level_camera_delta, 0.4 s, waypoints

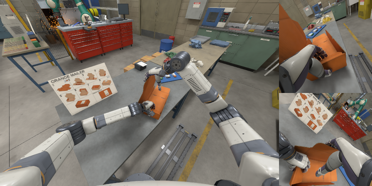R 81 377 462, -6 100 5, -72 -8 69, 96, tips 15 -12 123, 21 106 124, 4 106 125, -13 107 121, -28 103 103. L 97 614 416, 34 94 5, -45 21 -87, 48, tips 15 -15 124, 21 -78 126, 4 -78 125, -13 -79 121, -28 -80 109. Base. Head -2 45. Camera 1460, 0 70 71, 100 0 0

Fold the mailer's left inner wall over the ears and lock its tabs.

R500500500t500500501i500500500m500500500r500500500l500501499 L499509495495500505493t500495500i500505500m499501500r500500500l500506500 B500500500
